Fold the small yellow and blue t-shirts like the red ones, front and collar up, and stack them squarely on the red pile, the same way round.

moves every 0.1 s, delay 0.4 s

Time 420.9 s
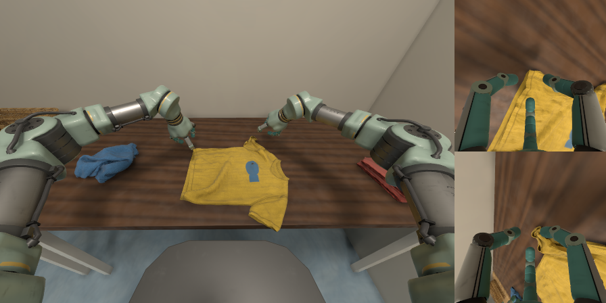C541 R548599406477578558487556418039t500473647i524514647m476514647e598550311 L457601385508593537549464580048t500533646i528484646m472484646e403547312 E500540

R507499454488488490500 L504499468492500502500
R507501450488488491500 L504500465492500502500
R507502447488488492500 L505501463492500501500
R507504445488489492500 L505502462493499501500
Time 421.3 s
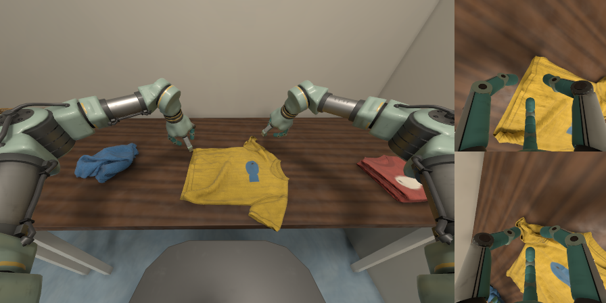C541 R550596393486587547506548412039t500473647i524514647m476514647e601540308 L458598375505596528550473583048t500533646i528484646m472484646e402543311 E500540

R507505445488489492500 L505503462493500501500
R507505446488488492500 L505503462493500502500
R505506449488488492500 L505503464492500502500
R504506452488488492500 L505504467492500502500
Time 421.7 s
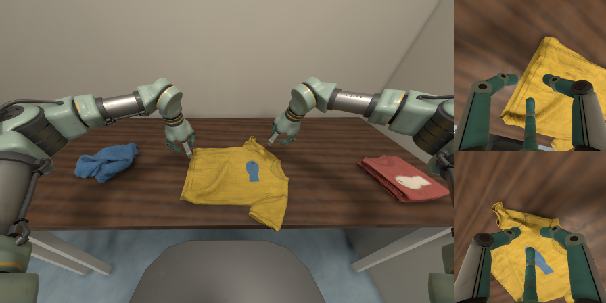C541 R552597375490594532523534409039t500473647i524514647m476514647e607535303 L459599363503598519550482585048t500533646i528484646m472484646e400542309 E500540

R503510455488489493500 L505507470493500501500
R502513458489491495500 L505511471493500501500
R501517462491494497500 L504515474494500500500
R500519467492496499500 L504518477495500500500
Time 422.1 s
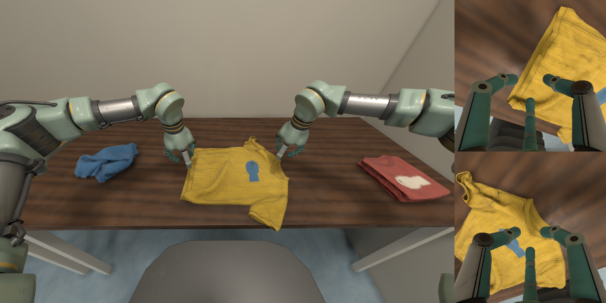C541 R555599357495598518538518410039t500473647i524514647m476514647e610532300 L461600351501599511550490586048t500533646i528484646m472484646e399541309 E500540

R500519476494498500500 L503518484497500500500
R500517486495498500500 L502516490498500500500
R500510493
L500504498499500500500
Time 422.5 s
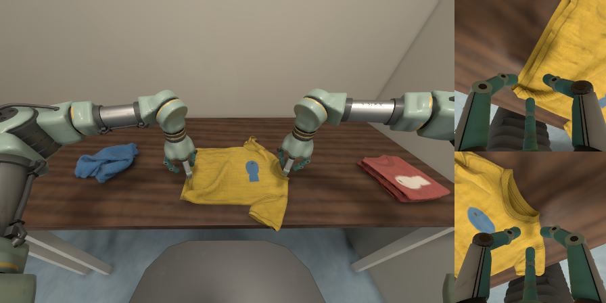C541 R556604343500600506548505412039t500473647i524514647m476514647e612533298 L463604341500600503550497586048t500533646i528484646m472484646e399544309 E500540

hold
hold
R500499499
hold
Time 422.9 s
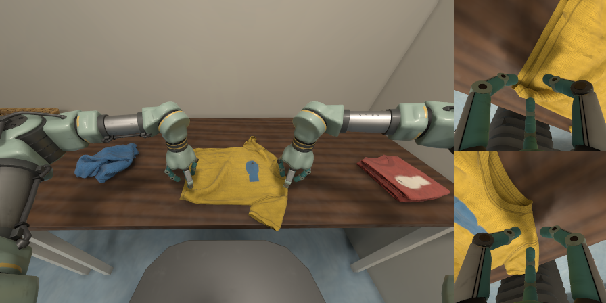C541 R556609338500600500550500413039t500473647i524514647m476514647e613536298 L463609338500600501550499586048t500533646i528484646m472484646e399547309 E500540

hold
hold
R500499500 L499499500
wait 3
R499501499 L499500498t500497500i498501500m502501500
R499503499 L499503496t500495499i493504498m507504498
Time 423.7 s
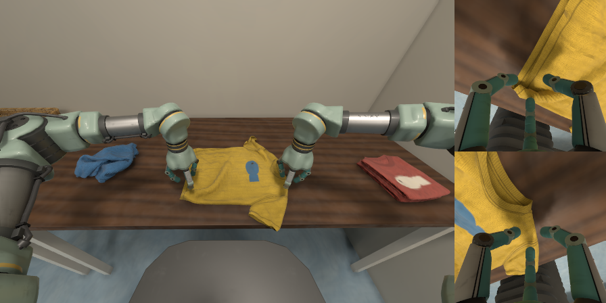C541 R556610338500600500550500413039t500473647i524514647m476514647e613536299 L463610338500600500550500586048t500533646i528484646m472484646e399547310 E500540

R499507499 L499506495t500498500i499501500m502501500
R499509499 L498509494t500494499i492505498m508504498
R499511499 L498511494t500501501i502499501m498499501
R499512500 L498513494i503498501
R500513500 L499514495
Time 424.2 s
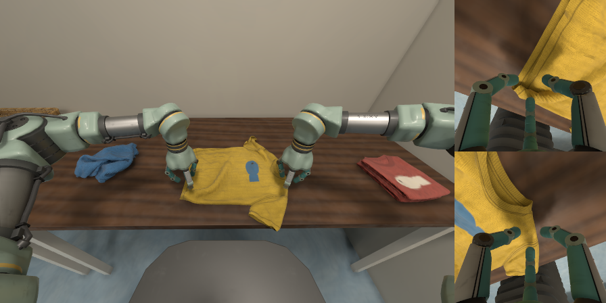C541 R556611338500600500550500413039t500473647i524514647m476514647e612537299 L463611338500600500550500586041t500529646i524486645m476486645e398548309 E500540

R500514500 L499514497m498499501
R500513499 L500512498
R500511499 L500511498
R500508499 L500508499
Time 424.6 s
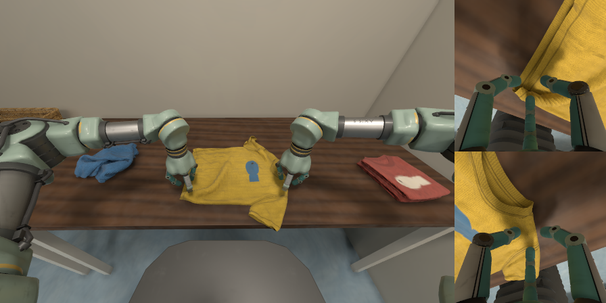C541 R555614338500600500550500413039t500473647i524514647m476514647e612538300 L462614336500600500550500586040t500529646i524487646m476486646e398550309 E500540

R500505499 L500505499
R499502499 L500503499
R500502499
L499502500
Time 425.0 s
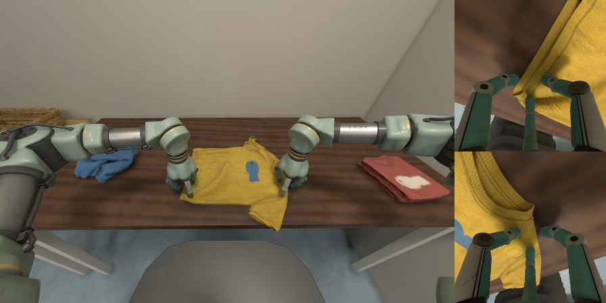C541 R556620338500600500550500413039t500473647i524514647m476514647e612542300 L462620335500600500550500586044t500530647i526485646m474485647e398553309 E500540

hold
hold
R499501499t500504501i495497500m503498501 L500502500t500495500i496502500m503502501
Rt500504500
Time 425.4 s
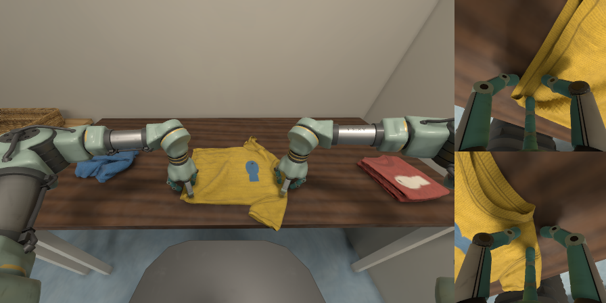C540 R555620339500600500550501413038t500473646i524514647m477514646e612542301 L462620336500600500550500586043t500530647i526485646m475485646e398554310 E500540

Rt500505500i495497500m504498500 L501502499t500495500
R499502499t500506500i495497500m504497500 L501502499t500495500i496502500m504503500
R499502499i495497500m504497500 Lt500495500i496502500
R498501499t500505500i495497500m504497500 L501502500t500495500i496502500m503503500
Rt500505500i495497499m504497500 Lt500495500i496502500m503502501
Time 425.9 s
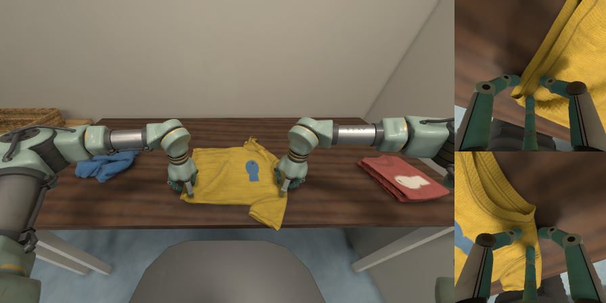C540 R555620339500600500550501413032t500476647i520512647m479513647e612542301 L463620336500600500550500586037t500526647i523487646m476486646e398554310 E500540

R498501498t500505500i495497499m504498500 L502502499t500495500i496502500m503502501
Rt500505500i495497500m503498500 Lt500495500i496502500m503502501
Rt500505500m503498500 L501502499t500495500i496502500m503503500
R499501499t500505500i496497500m503498500 L501502499t500495500i496503500m503503500
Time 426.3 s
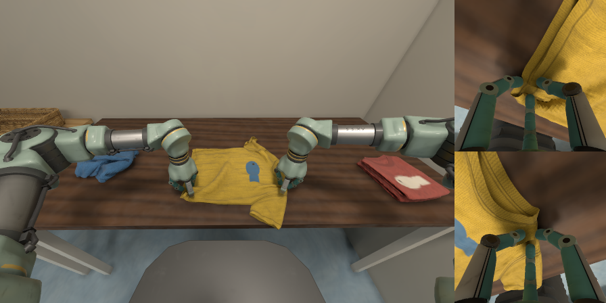C540 R555620339500600501550501413018t500483647i514508647m484509646e612542301 L463620336500600500550500586026t500519647i518489646m481488646e398554310 E500540

R498501499t500505500i495497499m503498500 Lt500495500i496503500m503503501
Rt500505500i495497499m503498500 L501501499t500495500i496503500
R498502498t500499500i494496499m504497500 L501501499t500495500i495503500m503503501
R498502498t500499499i498498499 L501502499t500494500i495503500m503503501
